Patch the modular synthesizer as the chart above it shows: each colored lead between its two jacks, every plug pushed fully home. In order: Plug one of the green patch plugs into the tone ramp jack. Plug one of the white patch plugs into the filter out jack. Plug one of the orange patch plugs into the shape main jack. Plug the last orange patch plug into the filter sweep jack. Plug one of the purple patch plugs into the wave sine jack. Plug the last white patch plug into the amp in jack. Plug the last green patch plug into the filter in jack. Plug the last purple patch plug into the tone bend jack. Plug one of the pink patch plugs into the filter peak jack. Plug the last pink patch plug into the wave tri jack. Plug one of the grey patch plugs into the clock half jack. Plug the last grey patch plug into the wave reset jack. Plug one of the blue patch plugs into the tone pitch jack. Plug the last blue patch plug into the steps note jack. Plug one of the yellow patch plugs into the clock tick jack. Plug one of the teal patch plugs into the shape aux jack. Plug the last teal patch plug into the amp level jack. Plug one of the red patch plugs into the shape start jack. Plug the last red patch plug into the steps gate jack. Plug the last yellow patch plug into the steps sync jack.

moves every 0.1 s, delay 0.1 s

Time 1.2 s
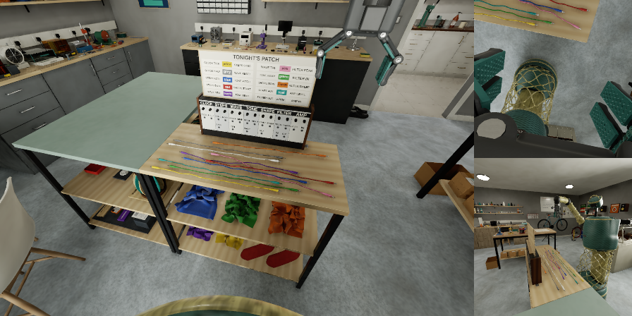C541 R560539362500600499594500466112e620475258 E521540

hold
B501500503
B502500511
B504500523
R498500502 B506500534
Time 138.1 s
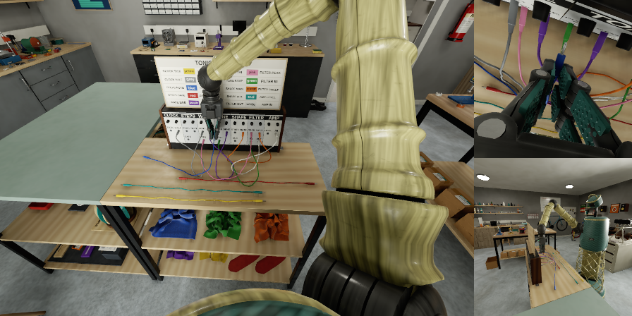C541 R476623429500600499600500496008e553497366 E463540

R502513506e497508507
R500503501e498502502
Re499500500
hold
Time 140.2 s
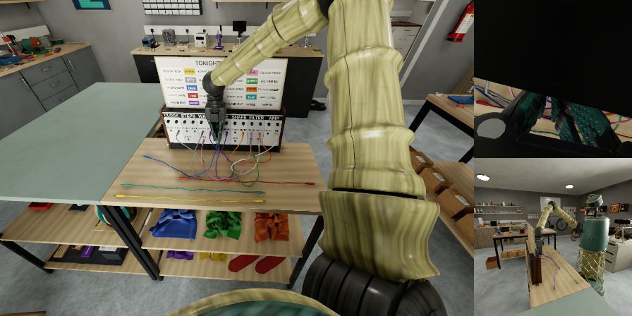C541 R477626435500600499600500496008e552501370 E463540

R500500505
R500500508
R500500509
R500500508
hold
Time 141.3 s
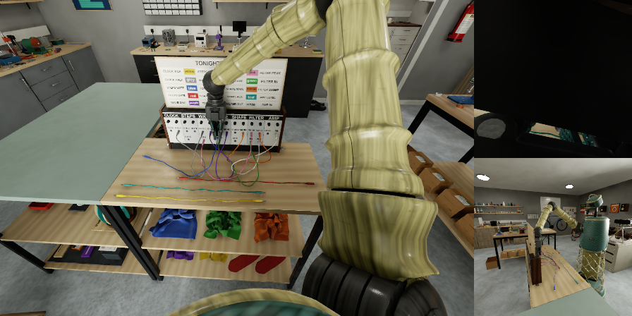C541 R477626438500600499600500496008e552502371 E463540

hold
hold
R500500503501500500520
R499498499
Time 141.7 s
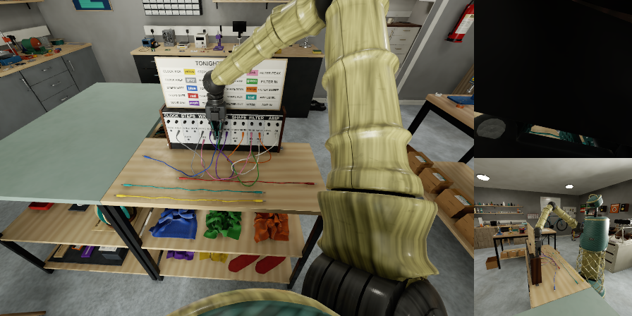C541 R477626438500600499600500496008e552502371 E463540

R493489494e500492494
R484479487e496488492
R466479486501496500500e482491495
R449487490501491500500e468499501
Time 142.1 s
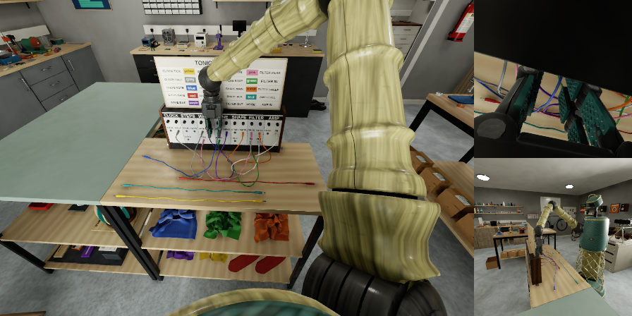C541 R469620434499600500600501498028e548499369 E463540

R437496495500482499500e460510508
R431500497500473499500e457517512
R430501497500469500500e456522513
R429500496500468501500e455524512
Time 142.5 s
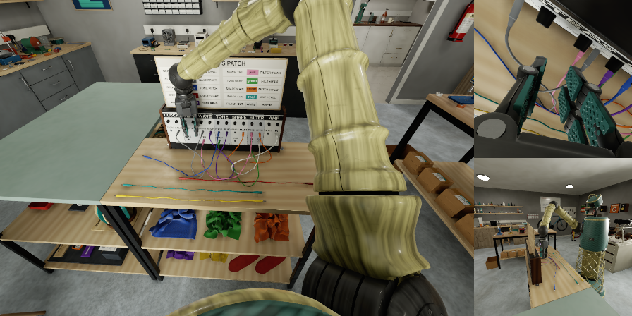C541 R441619431501600500595499532028e530505372 E463540

R429501496500468501500e454525510
R431502497501468501500e453526507
R438504498501471501500e456527505
R446507498500475501500e460527504
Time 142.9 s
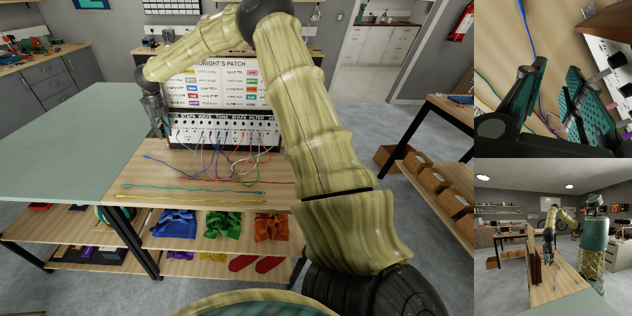C541 R412620430500600500570500571028e510516375 E463540

R456514498500478500500e466527504
R466524499501480500500
R477536500501483501500
R486543500500487501500
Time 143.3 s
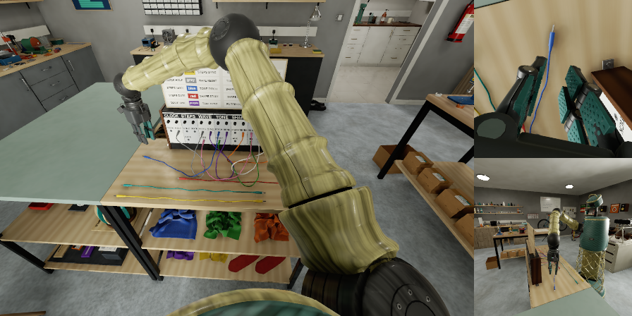C541 R397630429501600500546500589028e496528377 E463540

R495542500500492501500
R499535500501496501500e496519506
R501520500e500511504
R501508500
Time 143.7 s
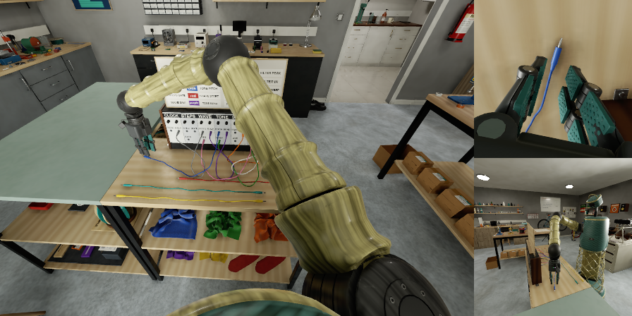C541 R395645429500600500539500592028e493536379 E463540

R500500500500500500500
hold
hold
hold
hold
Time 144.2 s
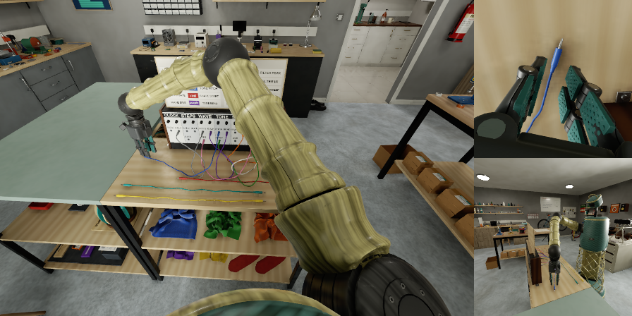C541 R395645429500600500539500592028e493537379 E463540

hold
R500500500
R501500500
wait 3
R499508499500500500494
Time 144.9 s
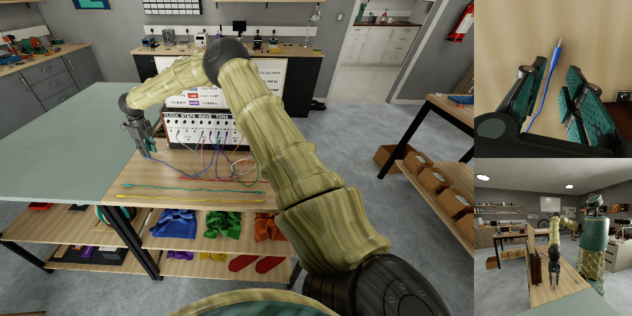C541 R395645429500600500539500592028e493537379 E463540

R498516498500499500500
R499519499
R499516500
R500510500
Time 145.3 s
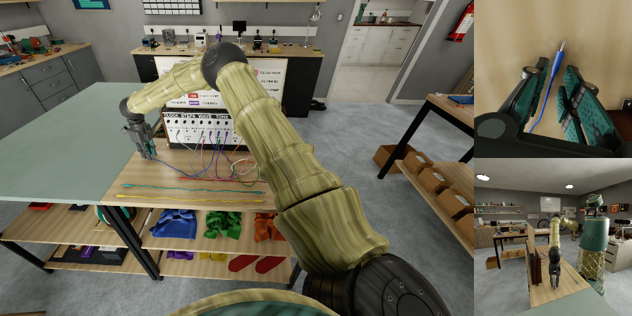C541 R395651429500600500538500592022e492540380 E463540

R500505499
hold
hold
R500502500500500500490
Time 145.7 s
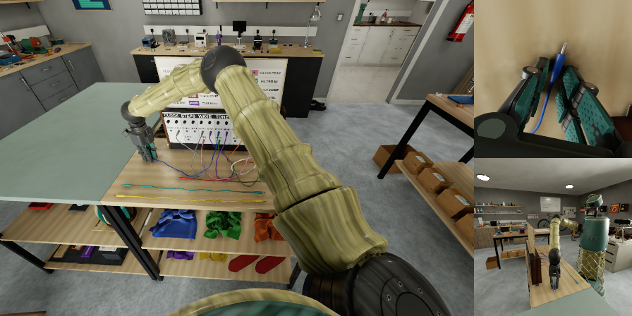C541 R395653429500600500538500592022e491541380 E463540

R500502500500500500490
R500502500501500500490
R500502500501500500489
hold
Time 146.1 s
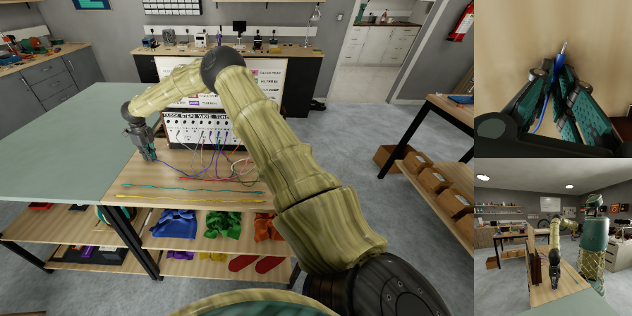C541 R395653429500600500538500592009e491541380 E463540

hold
R501490500500501500500
R502471499500504500500e509484498
R503452499500510500500
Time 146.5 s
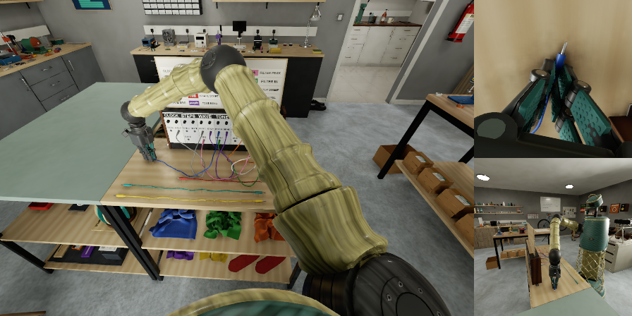C541 R395650428500600500539500592008e493537379 E463540

R505444497500519500500
R508447497500524500500
R513456498499524500500e514469491
R522467499499524500500e520473494
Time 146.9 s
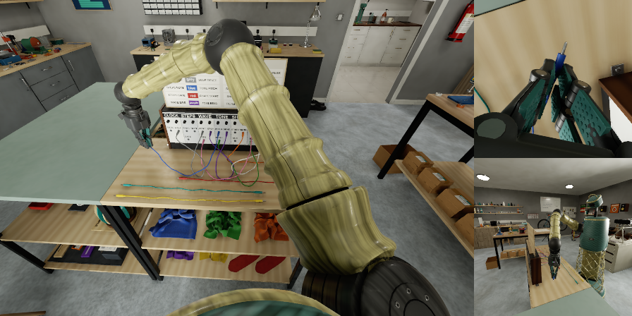C541 R398628428500600501563500577008e498522375 E463540

R530476499499523500500e525474495
R540485499500525500500e529473495
R548492498500528500500e533473494
R556498498499532500500e537473493
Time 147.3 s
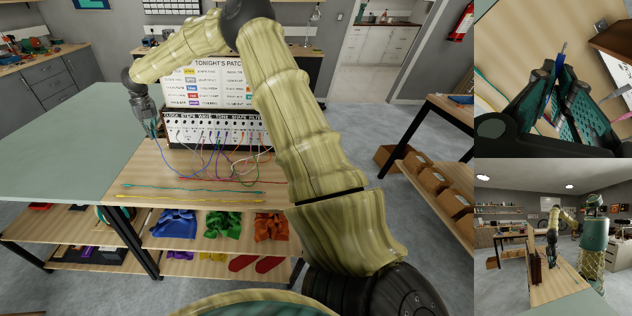C541 R413619428499600501587500549008e511510372 E463540

R562501499499535500500e538473491
R561503501499532499500e536477491
R555506503499523499500
R541512507500513499500
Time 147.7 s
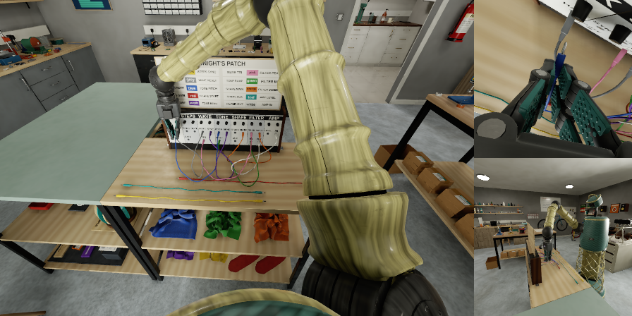C541 R438620428499600500600501504008e526501369 E463540

R526518511500506499500
R512517511
R504509506
R500501502
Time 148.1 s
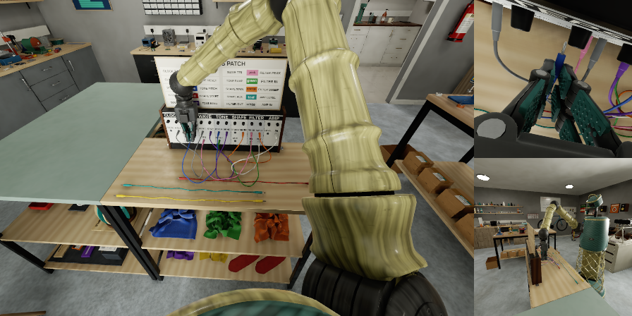C541 R448627432500600500600500495008e529503371 E463540

hold
hold
hold
hold
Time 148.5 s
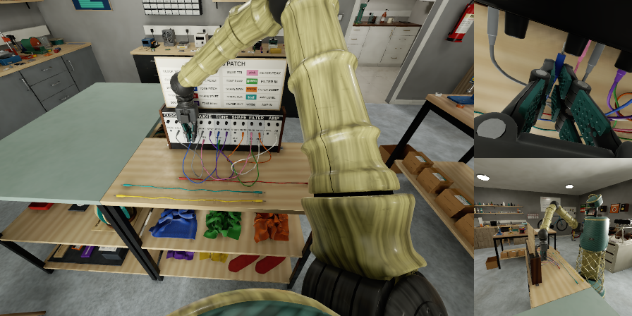C541 R448626433500600500600500495008e529503371 E463540

hold
hold
R499500499
hold
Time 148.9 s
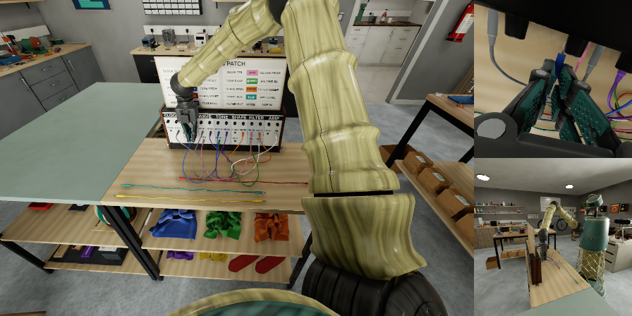C541 R448626433500600500600500495008e529503371 E463540

hold
R500499499
hold
R500499501
R500500504
R500500506
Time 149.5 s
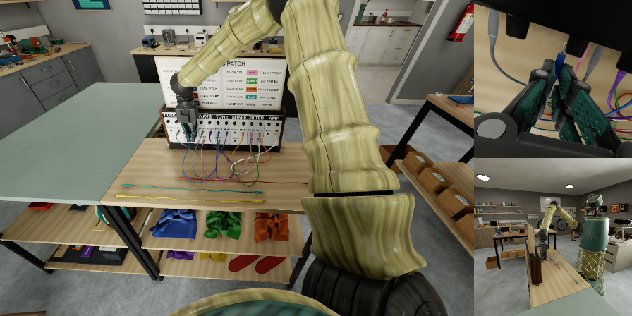C541 R448626433500600500600500495008e529503371 E463540

R500500506
R500500506
R500500507
R500500506
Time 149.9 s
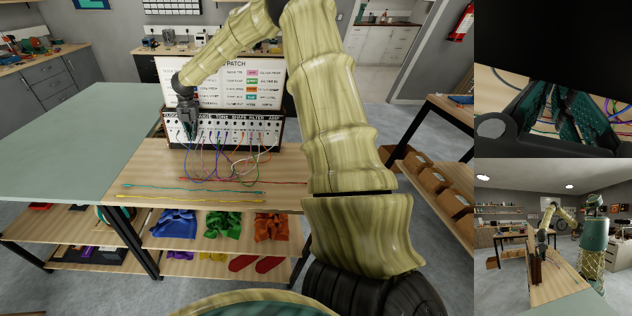C541 R448627436500600500600500496008e528505372 E463540

hold
hold
hold
R500500503e503504503
R500500506
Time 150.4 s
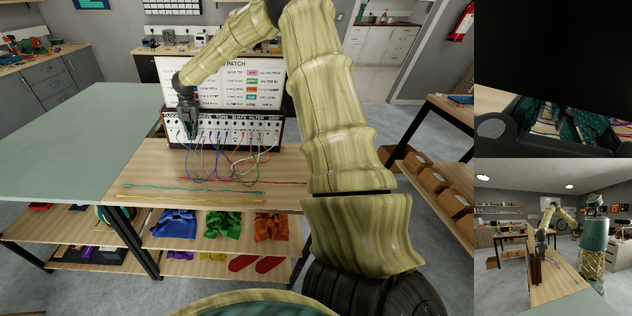C541 R448627437500600500600500495008e529506373 E463540

R500500507
R500500507
R500500506
hold
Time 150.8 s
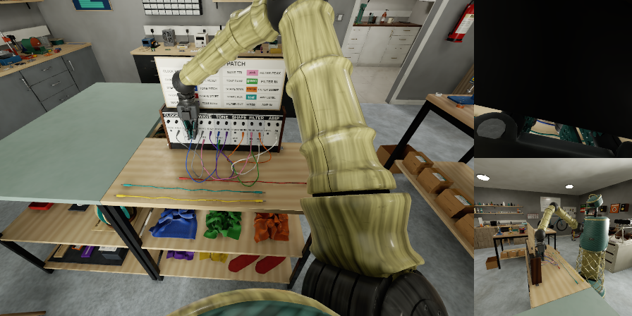C541 R448626439500600499600500495008e529507374 E463540

hold
hold
R500501504
R500501505
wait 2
R500500503501500500520
R499498499
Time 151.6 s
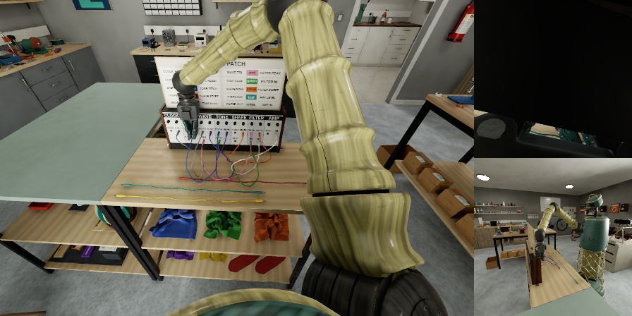C541 R448626439500600499600500495008e529507374 E463540

R497487492
R494475484
R487474476501497500500
R479485469500492500500e496488491
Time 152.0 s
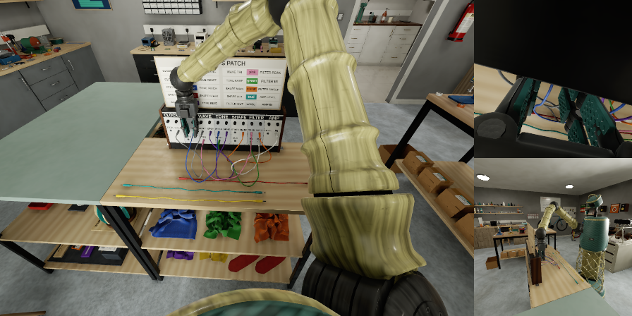C541 R446620435500600500600500496028e528501369 E463540

R470499464500483500500e492496496
R464509461500474500500
R462513459500468500500
R461514458499464500500e482510504
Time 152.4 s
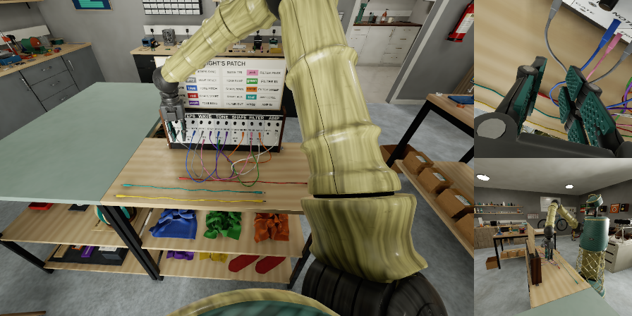C541 R433620419500600501597500525028e523500368 E463540

R460514457499463500500e481513506
R461516459500463500500e479514506
R461515459500463500500e476514504
R461516457500464500500e474515504
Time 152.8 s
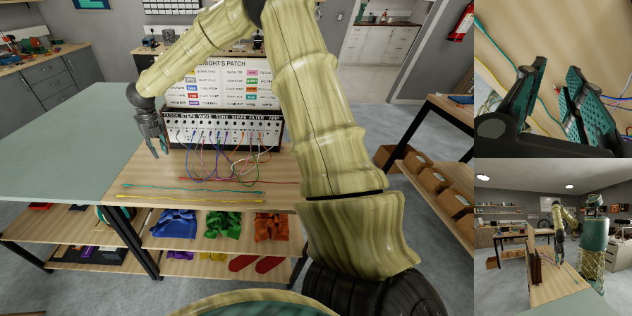C541 R417627401500600500569500572028e513506370 E463540

R461515458500464500500e473516503
R461516459500464501500e471517502
R462519460500469501500e469518500
R465522462500476500500e467518498
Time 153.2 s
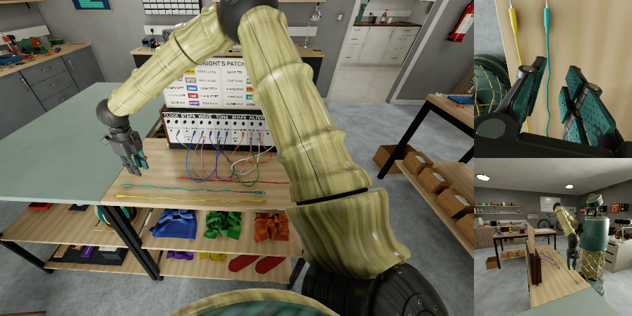C541 R400634383500600500522500597028e500513370 E463540

R474525472500485500500
R485525484499494501500
R494517494499499501500
R499506499
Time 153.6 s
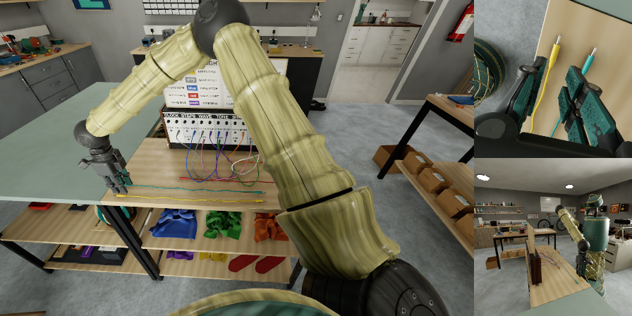C541 R391644372500600500504500600028e491519370 E463540

hold
R500500499
hold
hold
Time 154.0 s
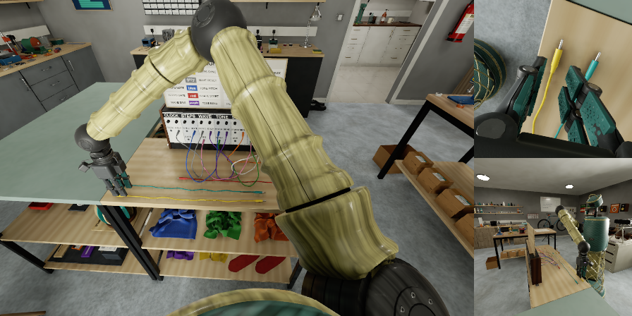C541 R391645372500600500504500600028e490519370 E463540

hold
hold
hold
R501500500
hold
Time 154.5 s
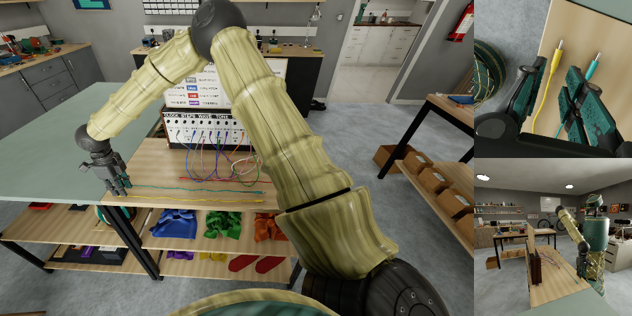C541 R391645372500600500504500600028e491519370 E463540

hold
hold
R500508500500499500491
R500516499
R500519499
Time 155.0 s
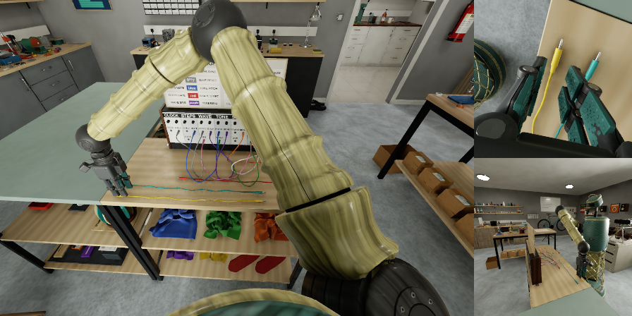C541 R391647372500600500503500600019e489520370 E463540

R500515500
R500510500
R500506500e499505502
Re500503502
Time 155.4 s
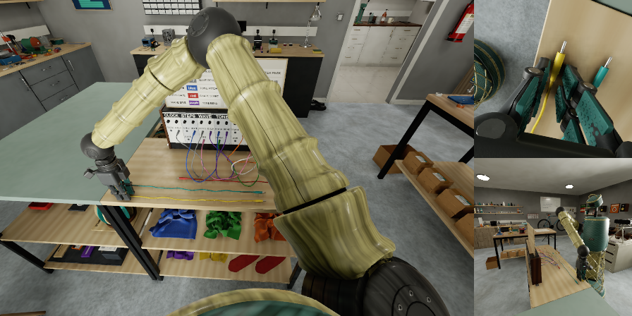C541 R391653372500600500503500600019e488523371 E463540

hold
hold
hold
R500503500500501500490
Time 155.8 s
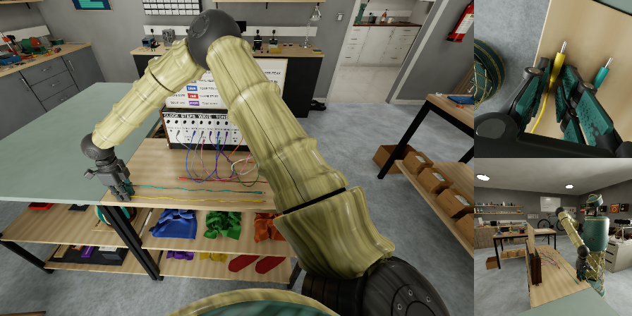C541 R391653372500600500503500600019e488523371 E463540

R500503500500501500490
R500502500501500500485
hold
hold
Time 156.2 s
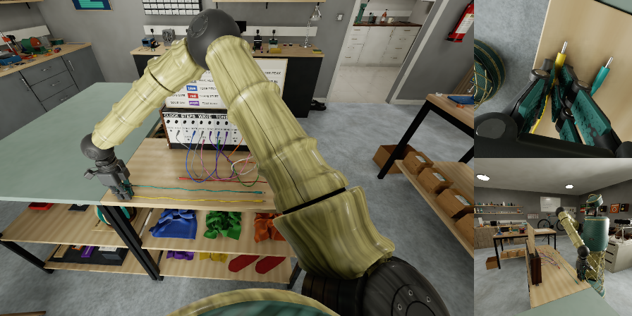C541 R391653372500600500504500600008e487523371 E463540

hold
R500491500
R500471500e512486498
R500450502500502501500e519477496
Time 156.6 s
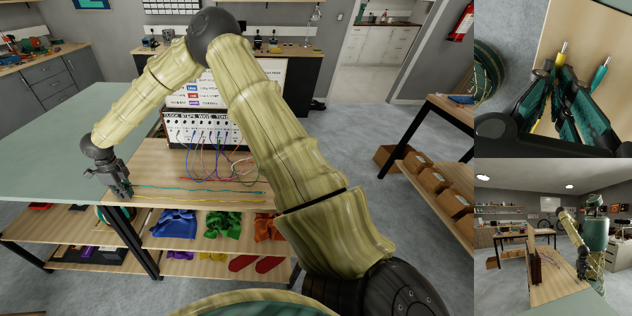C541 R391648372500600500504500600008e490520370 E463540

R501436505500504500500e522471493
R502432510499505500500e522471491
R502432515499507499500e522473491
R503434521500510499500e520477492
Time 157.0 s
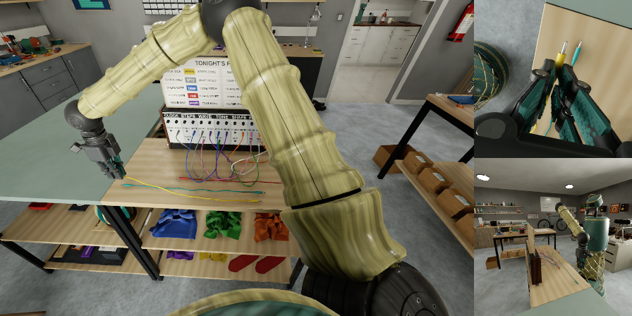C541 R392620376500600500511500599008e499508367 E463540

R504434525500513500500e518478491
R504435526500514500500e515479490
R504435526500515500500e511481489
R504436527500515500500e508482488
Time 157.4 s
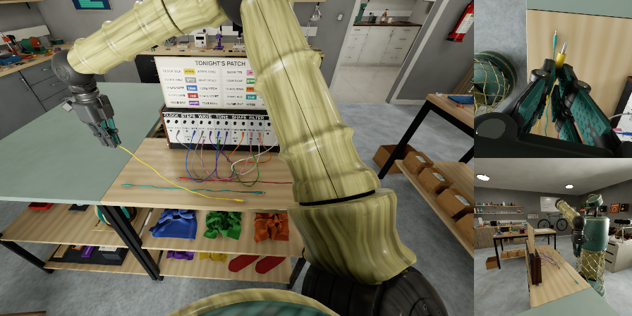C541 R393592387499600500531500595008e506499363 E463540

R504437527500515499500e505485488
R504436527500515499500e501486488
R504436527500515500500e498488488
R504436526501516500500e495489488
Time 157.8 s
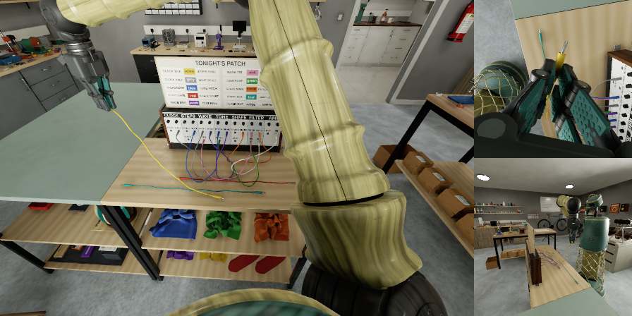C541 R395564399500600499552501586008e508493358 E463540

R504436526501516500500e490492489
R504436527500515499500e485494489
R504438527500515499500e480498490
R506444525501514500500e481500492
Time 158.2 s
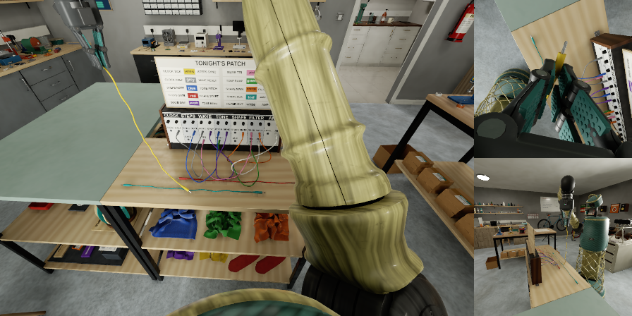C541 R397537411500600499570501571008e502490353 E463540

R511453522501512500500e485502494
R520473516501511500500e503497498
R531501508500511499500e529490501
R541525501500512499500e549484504
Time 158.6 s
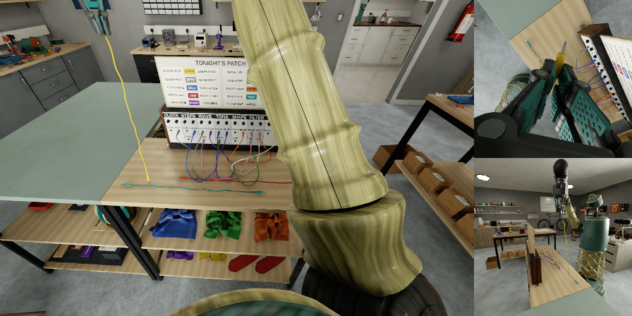C541 R405525418500600500581500558008e505488352 E463540

R546541495500514500500e559484504
R546549492500515500500e558488502
R544553491499515500500e551493502
R536556495499515500500e539499503
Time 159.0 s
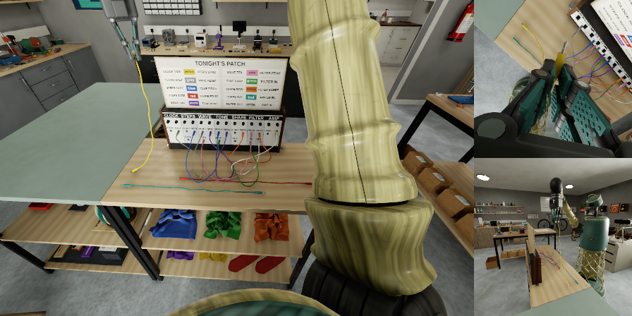C541 R424545415500600501592500539008e528483353 E463540

R525561501499515500500e522504507
R510565507500515500500e503510511
R495567513500515500500e486515514
R487566516500515500500e475520516
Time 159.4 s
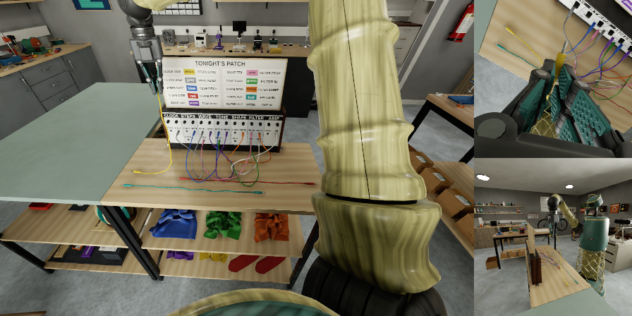C541 R430572418500600500598500517008e531487358 E463540

R483565517500513500500e471523518
R483565517501511500500e470526519
R483565518501509500500e470529519
R485563518501507501500e472531518
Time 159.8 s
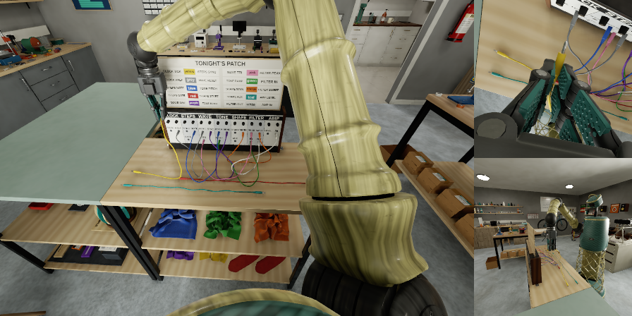C541 R423601425501600500600499500008e518499366 E463540

R488560518501504501500e476532518
R492551517501502501500e481530516
R496540515e487525513
R499526511
